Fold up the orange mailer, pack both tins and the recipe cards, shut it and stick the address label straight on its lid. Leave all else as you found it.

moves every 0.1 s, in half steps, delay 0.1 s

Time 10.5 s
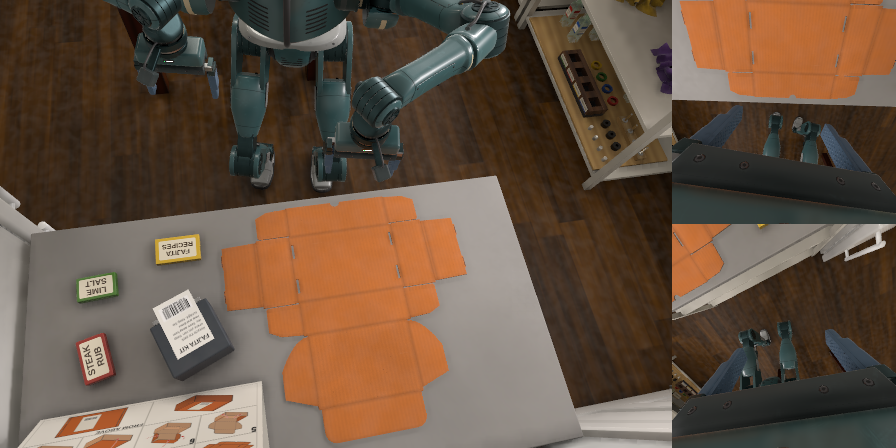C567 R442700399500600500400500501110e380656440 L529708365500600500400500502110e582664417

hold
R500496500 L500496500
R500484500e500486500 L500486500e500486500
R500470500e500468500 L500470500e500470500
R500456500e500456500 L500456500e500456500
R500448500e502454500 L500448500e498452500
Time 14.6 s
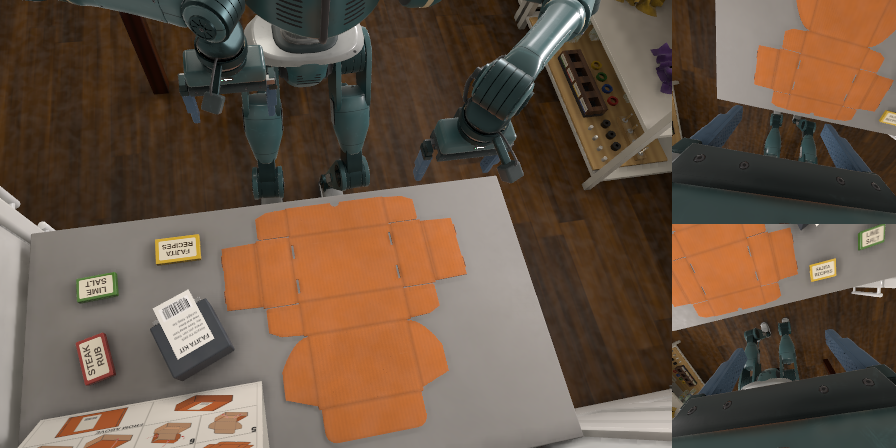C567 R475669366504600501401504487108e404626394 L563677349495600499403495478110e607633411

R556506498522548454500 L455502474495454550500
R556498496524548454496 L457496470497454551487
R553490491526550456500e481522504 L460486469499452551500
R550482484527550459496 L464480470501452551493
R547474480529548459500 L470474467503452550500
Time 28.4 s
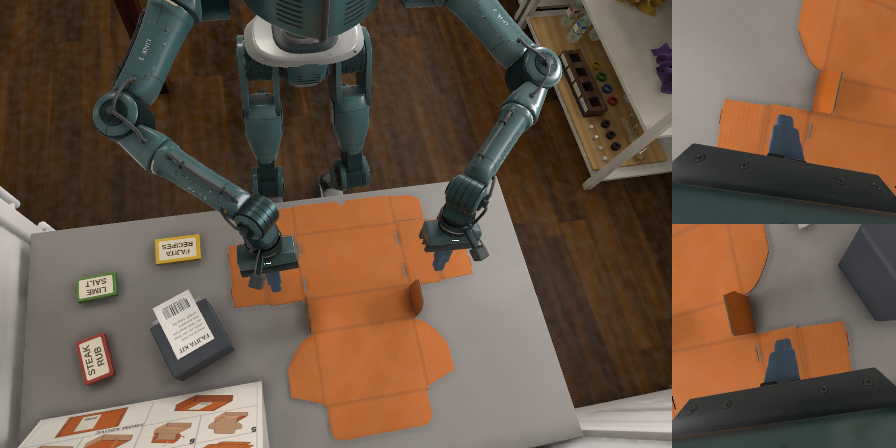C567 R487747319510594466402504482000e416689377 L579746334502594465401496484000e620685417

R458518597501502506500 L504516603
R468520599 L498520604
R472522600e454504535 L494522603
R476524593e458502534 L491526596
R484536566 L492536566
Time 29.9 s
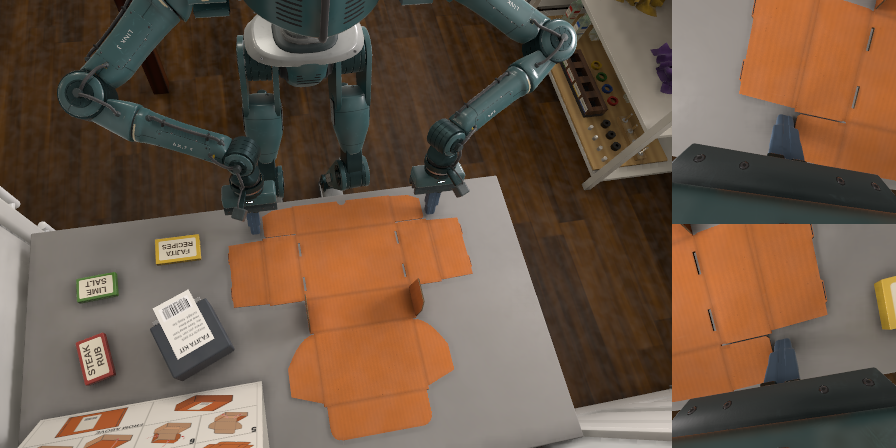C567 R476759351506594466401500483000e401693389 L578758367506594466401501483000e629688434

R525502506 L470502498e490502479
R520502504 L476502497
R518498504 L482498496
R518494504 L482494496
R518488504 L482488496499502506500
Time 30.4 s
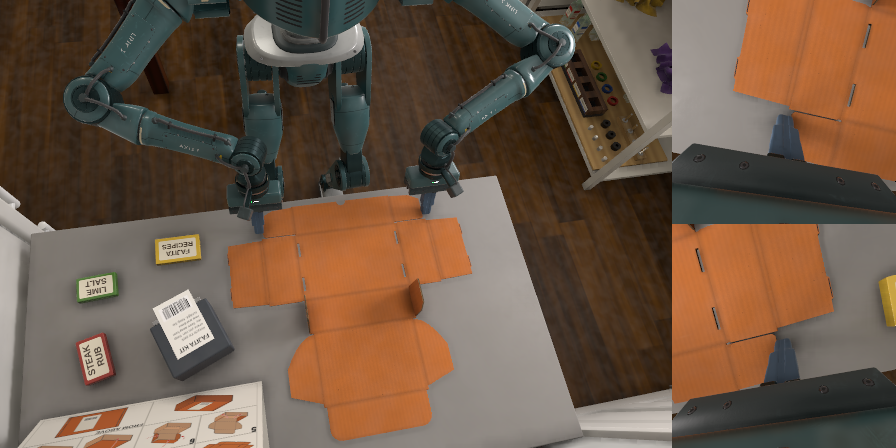C567 R478759351504594466401498484000e404694387 L576758367508594467402503482000e628688432

R518480504 L482480496
R519474506 L480474498
R521470505 L476470497
R525468506 L472468496
R529468506 L470468496
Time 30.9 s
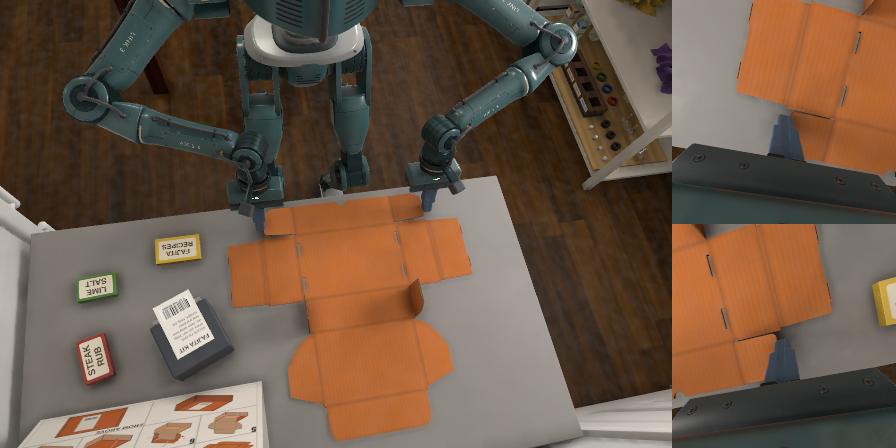C567 R479753351504594466401498484000e404692386 L575752367508594467402502482000e628686431

R531470507 L466470495
R533476507 L466476495
R525488506 L474488496
hold
hold
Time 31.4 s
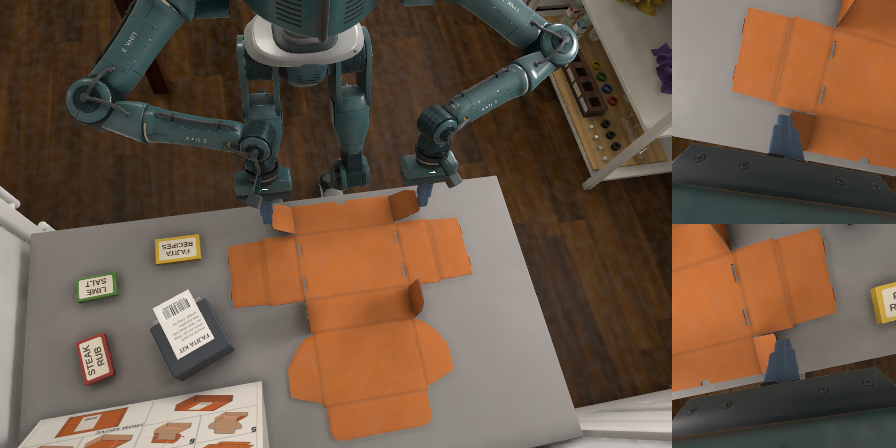C567 R484746352505594465401499484000e407691384 L570745366507594466402501482000e627685428

hold
R488512497504494491500e474492515 L508512502500504510500
R469518493504492482500e445484535 L526518504498506518500
R463532492503492478500 L534534505497508522500
R471542494503492478500 L528544504495508521500
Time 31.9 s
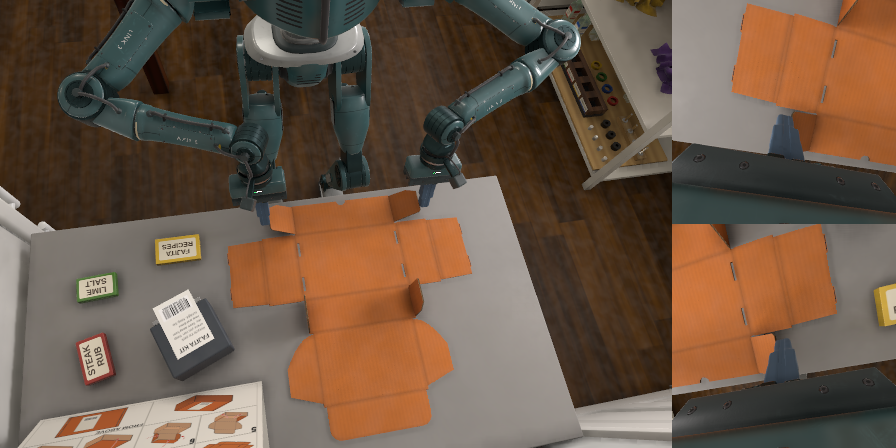C567 R480749351513594468402507480000e398689389 L574748367499594465401493485000e631685436

R487548495504494480500 L514550501495508521500
R501540496502494482500 L498542498496506520500
R514520501501494484500 L486520497497506516500
R520500504501494486500 L478500497497506514500
R522484503503496488500 L479484495497504512500
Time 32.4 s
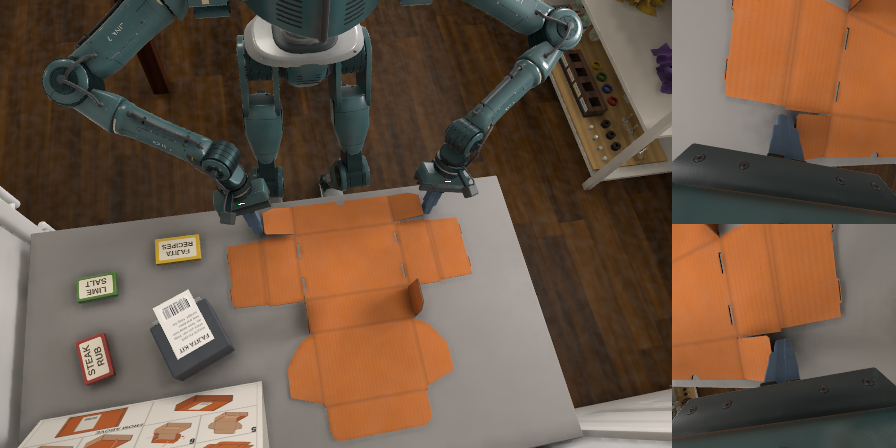C567 R479757351530591472406523475000e394691395 L574757367481591463403476492000e632686442

R523478505502496490500 L477478495500504510500
R529474506502496492500 L470476496e499492487
R535474508 L464474494e494494478
R541474507502500502500 L459474493500500498500
R549472511500502508500 L453472492501498494500
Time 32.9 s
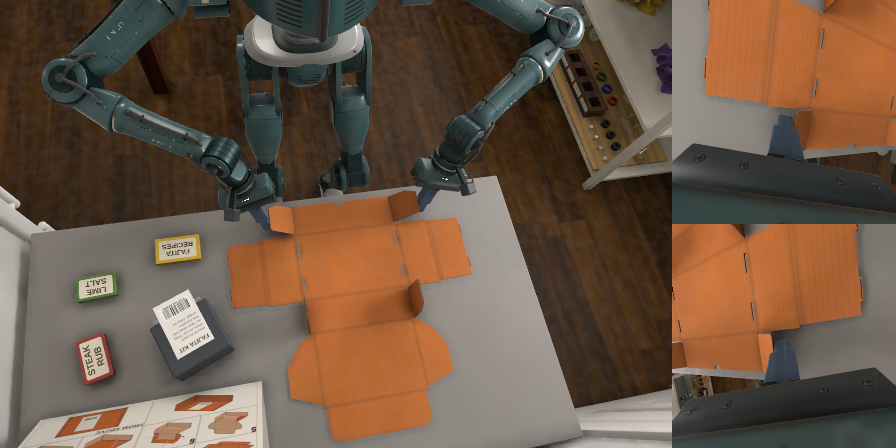C567 R485751352536589473408529473000e396691392 L568751366476590463404471493000e632685438

R557480510498502508500 L445480490502498492500
R559490511499502504500 L441490489
R557506510500502502500 L441506489
R555520510 L443520490500500498500
R549532509499500504500e552522479 L451534491501498496500
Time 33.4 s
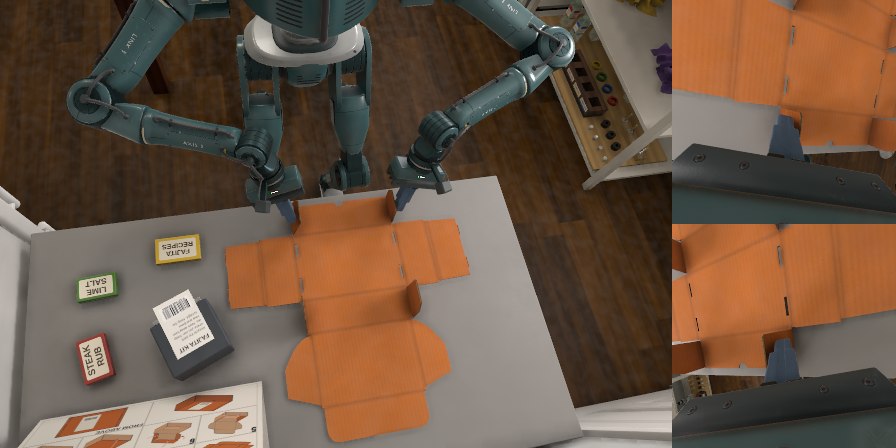C567 R500749355531591472406525475000e410696384 L554748363480591463403475492000e624690426

R543538507499502506500 L459540493499498494500
R530538504499502506500 L472538496499498494500e471520473
R516534503501502506500 L484532499501498494500e480512481
R504520501 L494520499
R502512502
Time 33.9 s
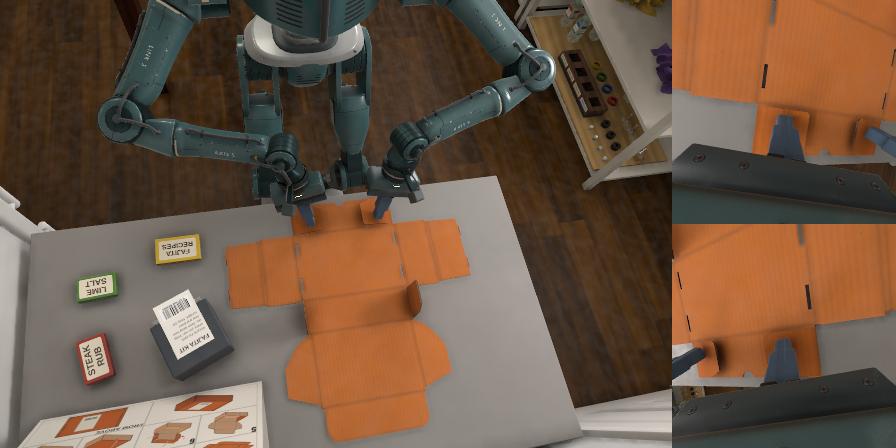C567 R507756356526592470405519476000e418700381 L546756362486592463402481490000e618694420

hold
hold
R482480496503498497500 L510480500501502504500
R465448492 L520448502499502506510
R462422486500502502500 L525422507486498497500
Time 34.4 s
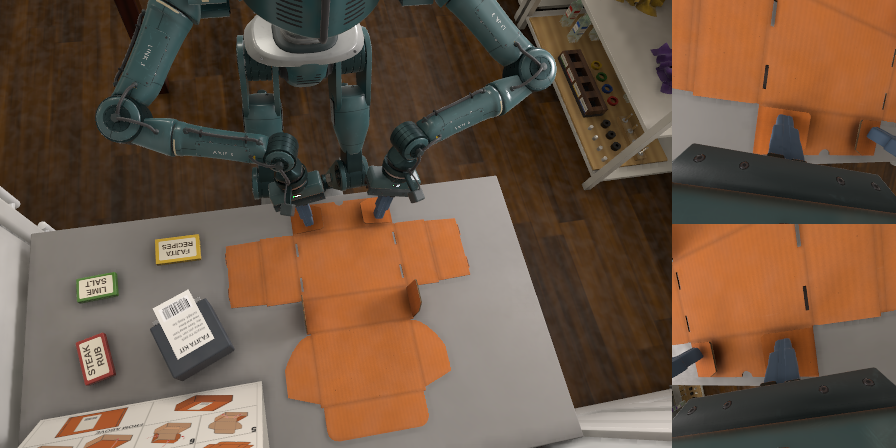C567 R504752355527592471405521476000e414697382 L548751362484591463403479491003e620692422

R472420488500504510510 L519420518478496487514
R485436474501504515500 L514436519474492480500
R492458459503504515525 L513456517474492478506
R498484444503504513500e532476474 L509478514476492480500e495500493
R500500434504504511523e536482477 L510492510479492485505
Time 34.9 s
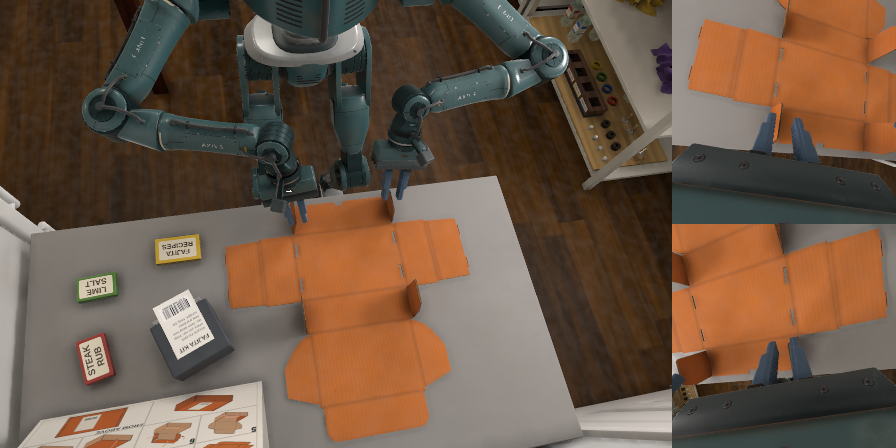C567 R500738347516594472403511479025e417689377 L552737366500583444401492488023e623689423

R503508431504504511500 L510500510481492486500
R502512433502502511523 L510504510481492486500
R505520442502502509500 L507510508480494489500
R504530452503502507523 L505518503481496492500
R504538462 L502526498483498494500
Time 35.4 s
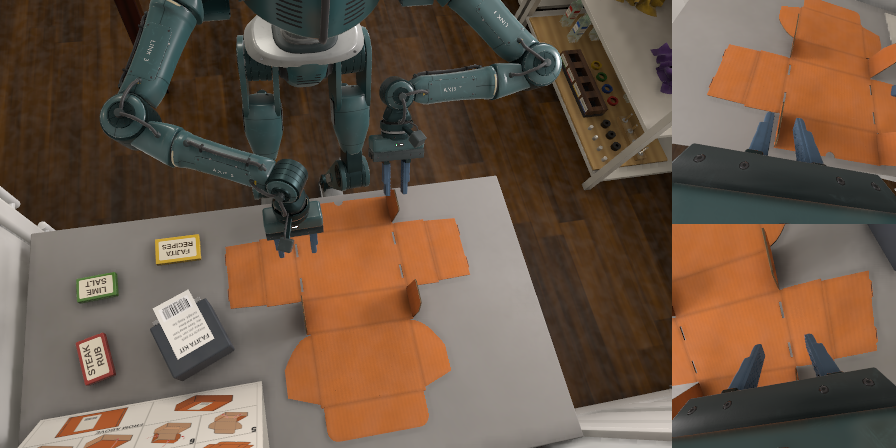C567 R501743331507596475402503482066e427688373 L554739368512571430401500483028e621694423

R505544466502502502522 L501530496482500496500
R505546468501502504500 L499530496482500498500
R506544471501500504523 L501530496482500496490
R504544480502500502500 L499530494482500496500
R502542492 L497526493484500497480e491518502
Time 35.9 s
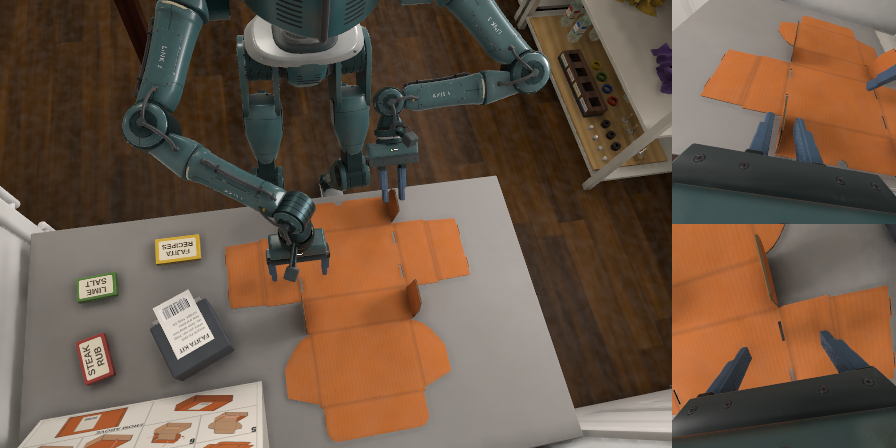C567 R502754323504597476402500482104e434692372 L554746367514558420402500483019e619700426

R498532498 L499516496490500500500e494508499
R500522500 L500506500496500499490
R500518500
R500524500
R500524500
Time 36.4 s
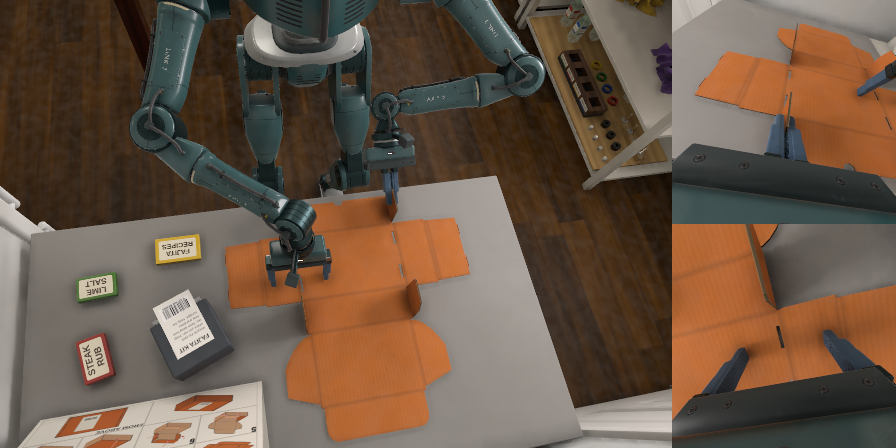C567 R502758323503597475401498483104e436694373 L554748367515554417402500482002e618702425

hold
hold
L500496490521500505500
L502490482545500508500
L503488478555498510500
L503490476555498510500e499452467
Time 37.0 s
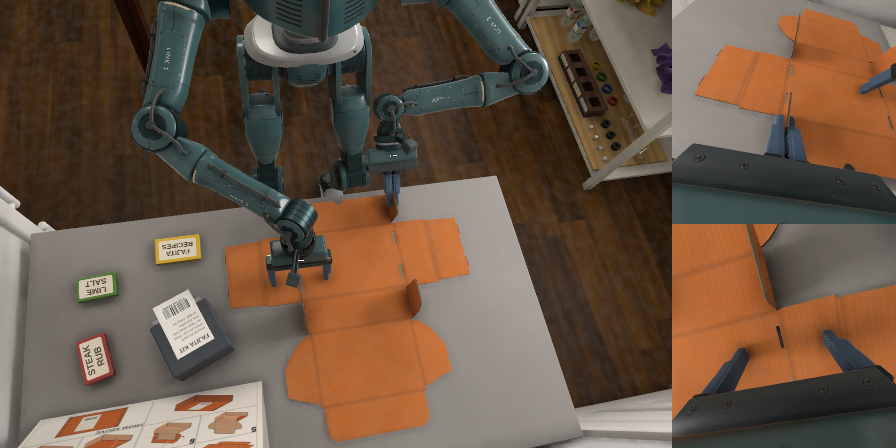C567 R502758323503597475401498483104e436694373 L554747365512571430402500483002e619696422

L504492474555498510500e494454464
L504494472555498510500
L504498472555498510500
L504498472555498510500
R498518502 L504502472555498510500
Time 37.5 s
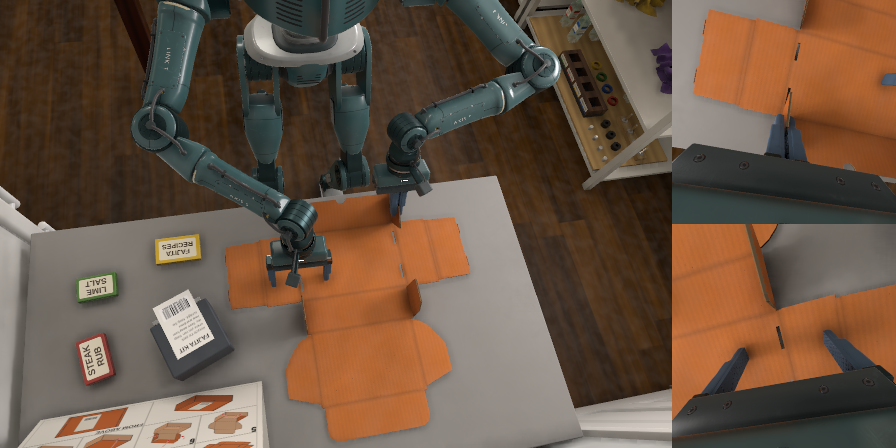C567 R502758323503597475401498484105e436694373 L555745358505596473402500483002e615687412

R497512503 L504504472553498510500
R497502505497498495500e481496502 L504506474553500510500
R495490511487498495500 L504508474551500509500
R493482521471498494500 L503508478551498509500
R494478527459500491500 L504510482548498506500
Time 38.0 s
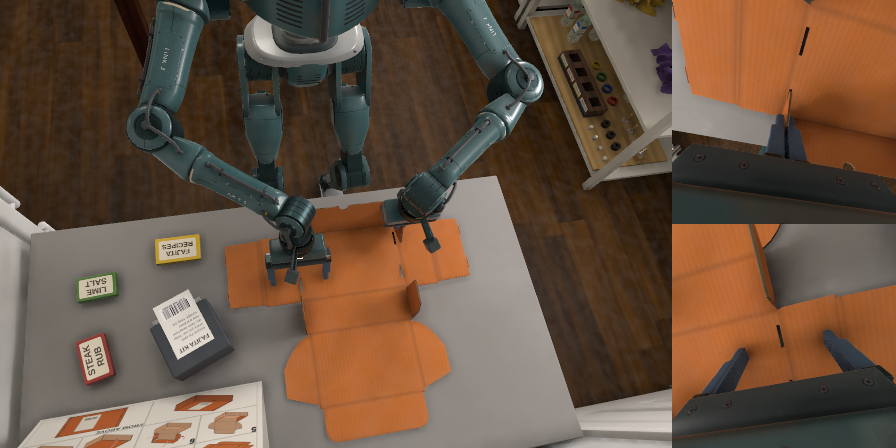C567 R502757324505595468402499483104e430694374 L556746352496598521401500483002e599687400

R495492523469500493500 L502508490530500504500
R499510512 L503506497510500500512
R502520498
R503526488 L502502500500498500514
R501534486
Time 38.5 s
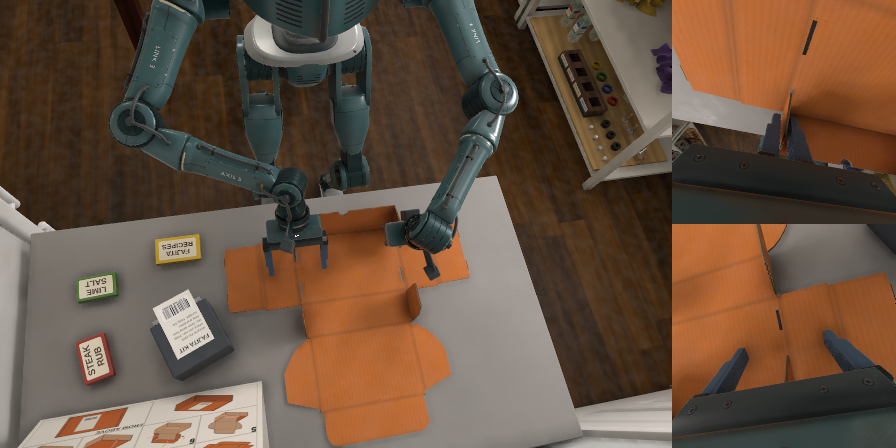C567 R501756327509587452402500482104e426695376 L557747350493592538401500483018e592687396

R498542489500500500500 L501500496498500500500
R498546498 L502486490490500498500
R495548503 L504470482480500496495
R495548505502500500500 L506452471465500492500e544468514
R497548505504500501500 L507446457453500492491e550464517
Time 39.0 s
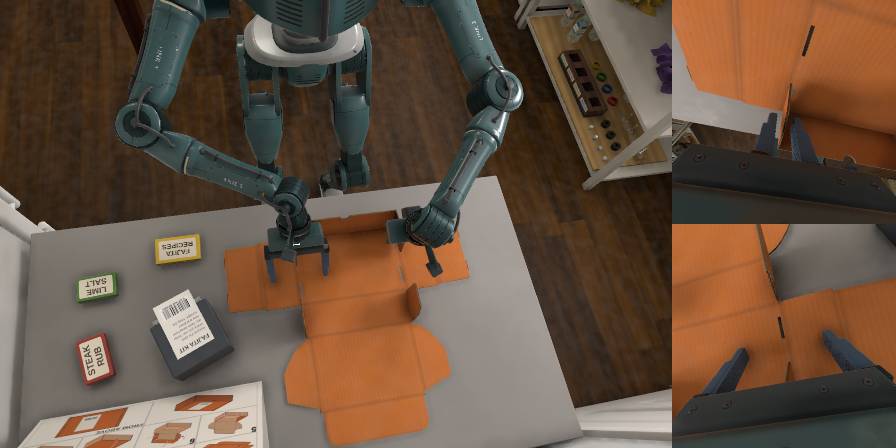C567 R502757324508589455402500482104e428696375 L557741347496597524402500482015e597683398

R496546507504502501500 L511460429447500490500e532470511
L515484401449500491497
L518496387451500491500
L519498385451500491494
L518496387451500491500
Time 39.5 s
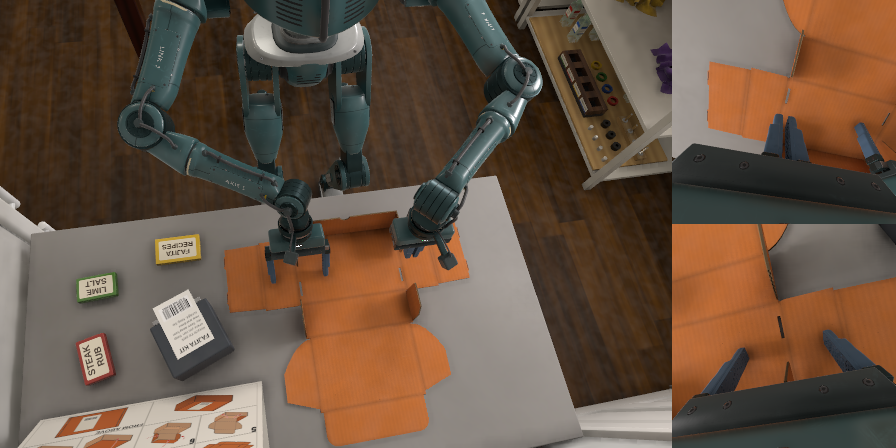C567 R502758324507590456402498482104e429696375 L561736327503598483402500482001e599680398

L518500391455502492500
L518512399466500495500e469504483
L515526411480500496500
L512538435490500498500
L507550460
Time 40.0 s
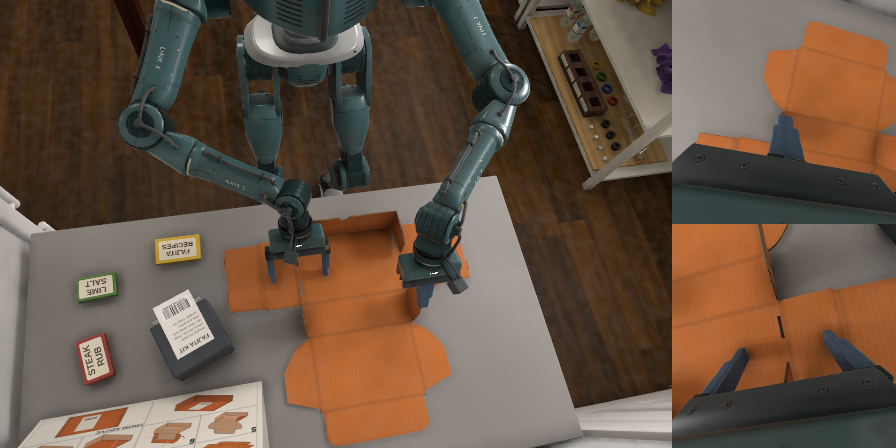C567 R502758324507590456402498482104e429696375 L565738302508589455402500482000e590682394

L504560480498500500500
L500558492
L500540498
L498518498
hold
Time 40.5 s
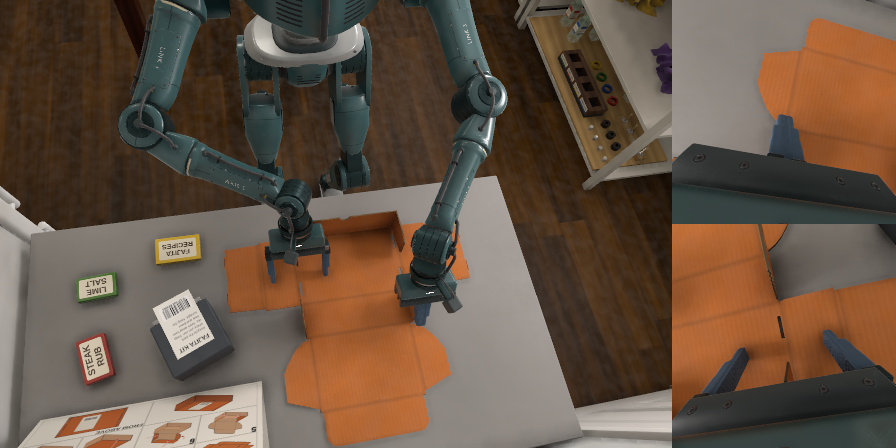C567 R502758324507589456402498482104e429696375 L566748299508588453402500482000e586686393

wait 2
L498508500
L495506503
L493496515504500501500
L492486529508500500500
L492480535510500500500
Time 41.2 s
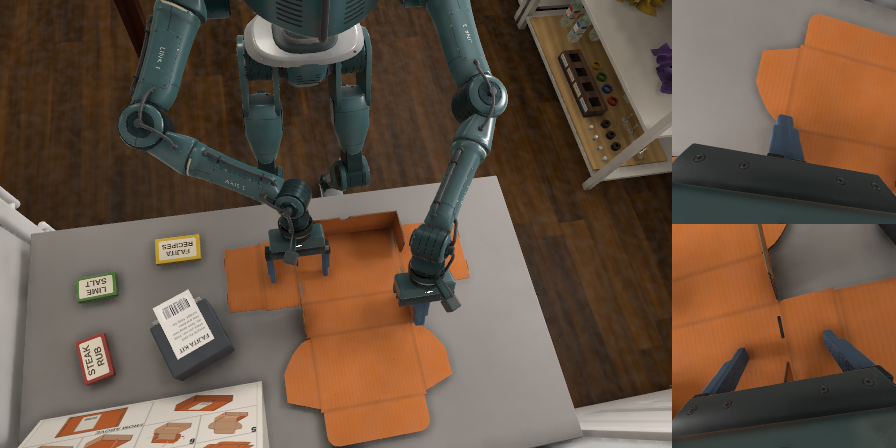C567 R502758324507590456402498482104e429696375 L565747300508588454402500483000e588686394

R495544505 L492478535510500502500
L492476535510500502500
L492478537512500503500
L491482541512500503500e528482510
R493544505501502496500 L491486543512500503500
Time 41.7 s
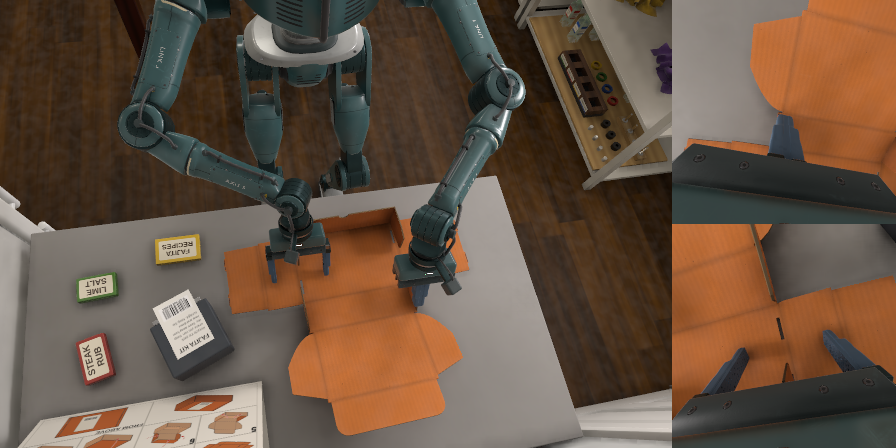C567 R502758325507589456402498481104e429696375 L563740309507591460402500483000e596682397

L492502547514500501500
L491510549514500501500
L492516547514500501500
L492524547514498503500
L493532543514498503500
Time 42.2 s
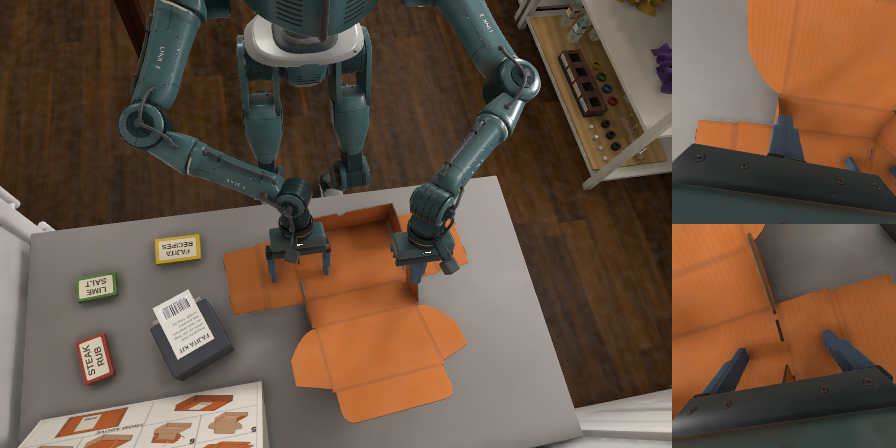C567 R502758325507589455402498481104e429696375 L561736320506594466401500483000e602681400

L494536538514500501500
L499536524
hold
hold
hold
